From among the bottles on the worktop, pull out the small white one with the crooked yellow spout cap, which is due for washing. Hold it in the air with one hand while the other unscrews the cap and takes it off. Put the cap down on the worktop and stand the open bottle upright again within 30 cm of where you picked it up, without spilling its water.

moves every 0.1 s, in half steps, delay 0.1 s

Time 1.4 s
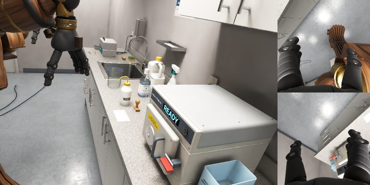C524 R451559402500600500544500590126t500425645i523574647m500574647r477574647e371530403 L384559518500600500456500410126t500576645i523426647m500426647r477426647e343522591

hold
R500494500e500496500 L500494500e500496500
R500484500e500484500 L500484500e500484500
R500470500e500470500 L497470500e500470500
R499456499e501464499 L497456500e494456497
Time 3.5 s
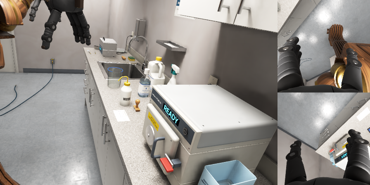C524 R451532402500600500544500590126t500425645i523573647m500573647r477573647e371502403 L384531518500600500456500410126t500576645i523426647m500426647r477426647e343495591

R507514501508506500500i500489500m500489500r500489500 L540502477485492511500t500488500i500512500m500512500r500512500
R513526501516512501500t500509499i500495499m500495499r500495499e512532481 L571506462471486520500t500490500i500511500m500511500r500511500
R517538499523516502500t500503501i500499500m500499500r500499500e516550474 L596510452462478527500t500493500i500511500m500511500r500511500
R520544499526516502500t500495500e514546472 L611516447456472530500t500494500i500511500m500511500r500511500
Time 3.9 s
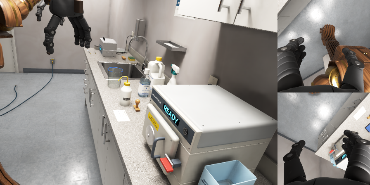C524 R452536402501600509549492587107t500437645i523562647m500562647r477562647e372505401 L395532511489598483465480408104t500562646i523441647m500441647r477441647e355498591

R517542502526516502500t500500499i500497500m500497500r500497500e512542475 L614520447453468533500t500494500i500510500m500510500r500510500
R513538501526518502500t500503499e508534477 L610522451449464535500t500493500i500504500m500504500r500504500
R510536501524518500500i500501500m500501500r500501500 L604524457448462533500t500492499i500504500m500504500r500504500
R510538504524518503500t500515502i500494501m500494501r500494501 L603528462448460533500t500495500i500500499m500500499r500500499
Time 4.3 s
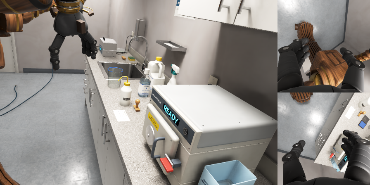C524 R457545402502596528560477576104t500437645i523559647m500559647r477559647e374514396 L420537499474579445498443418087t500556646i523451647m500451647r477451647e374511590

R513542504524516503500t500501500i500500499m500500499r500500499 L603530464449460532500t500493500i500506500m500506500r500506500e544600494
R516538501524516503500t500508501i500494500m500494500r500494500 L602528466449460532500t500498500i500501500m500501500r500501500e522558493
R514538499524516503500t500497500i500501500m500501500r500501500 L596528472450460533500t500496499i500503500m500503500r500503500e514552494
R510534498524518503500t500496499i500502500m500502500r500502500 L592528476452458532500t500485499i500507500m500507500r500507500
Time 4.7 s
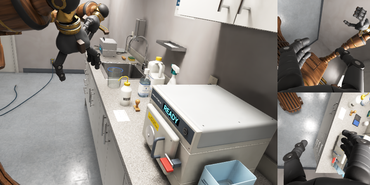C524 R460554404504590544570466563095t500444646i523557647m500557647r477557647e375521391 L442543492478545413537422450079t500550646i523454647m500454647r477454647e384532589

R510538501524518503500 L591528480450456530500t500499500i500499500m500499500r500499500
R513540504524518503500 L593530485449456532500
R514538502526516505500 L592530489452454535500
R514540502524516506500 L586528492453452536500
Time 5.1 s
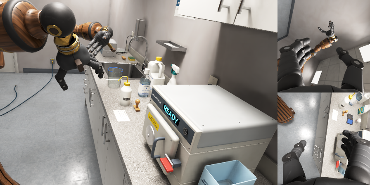C524 R463562404509580559578458545102t500440645i523559647m500559647r477559647e375532387 L462550488502507400566425496075t500547645i523454647m500454647r477454647e386553586

R513536501523518505500 L582526496455452535500
R507536501523518505500 L577524502458452534500
R510536501526518505500 L575524507459450539500
R513538501526518505500 L574524511462450541500
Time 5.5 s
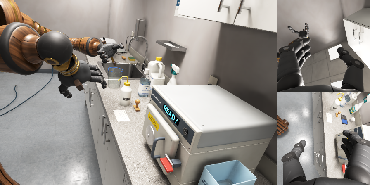C524 R466570405514569571585454527102t500439645i523559647m500559647r477559647e375539384 L481556488539481410577453543077t500548645i523453647m500453647r477453647e383571581

R511534500521516506500 L566520514468454538500
R508522500514510505500 L543510512478468526500
R501510501507506501500 L520500508489482515500
R500504503506504500500 L509496508495488509500
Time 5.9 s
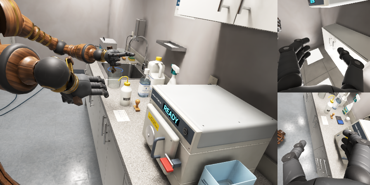C524 R469577405519559579589455512102t500439645i523559647m500559647r477559647e374544382 L494561491567477430568483571078t500549645i523453647m500453647r477453647e381582576

R502506504504502501500 L507498510495490509500
R503504503504502501500 L510500507495490509500
R501508501504504501500 L512502505495490509500
R501508499504504501500 L512502505493490507500
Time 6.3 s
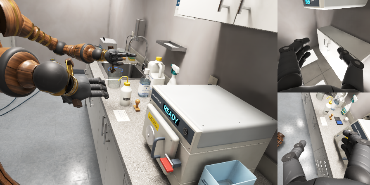C524 R469578406521556580589455508102t500439645i523559647m500559647r477559647e374545381 L496561493574479436563490577078t500549645i523453647m500453647r477453647e381583576

R501504499504504501500 L512502505493492507500
R501504501504504501500 L509504505495492509500
R500508503504502501500 L509506505496492510500
R503512503509506502500 L518506516489482517500
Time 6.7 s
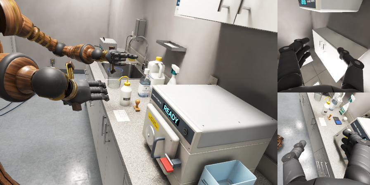C524 R469580406523553581590456504102t500439645i523559647m500559647r477559647e373548381 L499562494579482442559498581078t500549645i523453647m500453647r477453647e381584574

R507524501517512505500e491538498 L535512532482466535500
R510536501523516505500 L543518545475456548500
R513536501524518506500 L539522546475454553500
R513536501523518508500 L531520552477454555500
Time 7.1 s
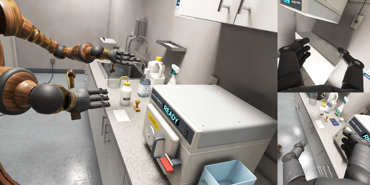C524 R471585406529543585591459490102t500439645i523559647m500559647r477559647e372554381 L507566502594500466533523591078t500549645i523453647m500453647r477453647e383587571

R509536502523518507500 L522522558476456556500
R509534505524518506500 L514522562476458556500
R509536505524518506500 L508524565477458558500
R510534504523518507500 L501526564478458559500
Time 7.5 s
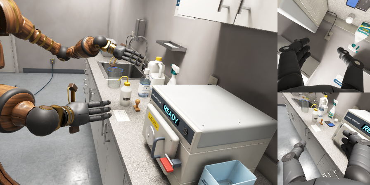C524 R474593407539529587590468471102t500439645i523559647m500559647r477559647e370562380 L512572516593537494488545589078t500549645i523453647m500453647r477453647e392587563

R510536504523518508500 L494530563477460560500
R510534504523518508500 L487532561477462560500
R507534504523518508500 L480536560477462560500
R509534505523518507500 L473542559476462559500
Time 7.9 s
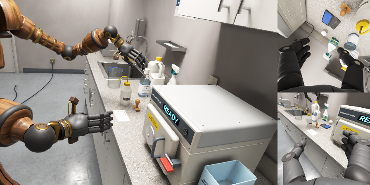C524 R476600408549517585586480454102t500439645i523559647m500559647r477559647e368570382 L510579530567574508444543570078t500549645i523453647m500453647r477453647e403582555

R509534505523518507500 L470546557477464558500
R507530504520518508500 L470546548480468552500
R506528503519516506500 L470542535484472545500
R503520503516512506500 L476532527489480533500
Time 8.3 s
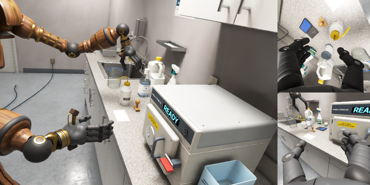C524 R478608409560506580580494440102t500439645i523559647m500559647r477559647e365577384 L503590541529596506414523546078t500549645i523453647m500453647r477453647e411575549

R501512501510508504500 L484520518492488520500
R500506500504504501500 L489510509496492510500
R500500500
hold
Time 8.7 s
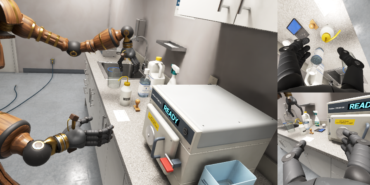C524 R479610409564502577577500436102t500439645i523559647m500559647r477559647e364580385 L499594544515599503408513537078t500549645i523453647m500453647r477453647e413573547

hold
L500520500499500504500t500495500i500505500m500505500r500505500
L500540503499500510500
L500558503499500513500i500505500m500505500r500505500
L500568500496502513500i500505500m500505500r500505500
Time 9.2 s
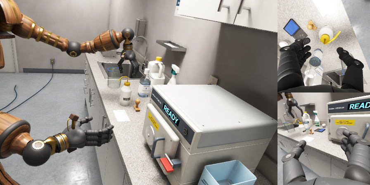C524 R479610409564502577577500436102t500439645i523559647m500559647r477559647e364580385 L499597544512599502408510537074t500547645i523455647m500455647r477455647e413573545

L501566499498500511500t500497500i500505500m500505500r500505500
L500556500499500510500t500496500i500505500m500505500r500505500
L500538500499500507500i500505500m500505500r500505500
L499522501t500495500i500505500m500505500r500505500
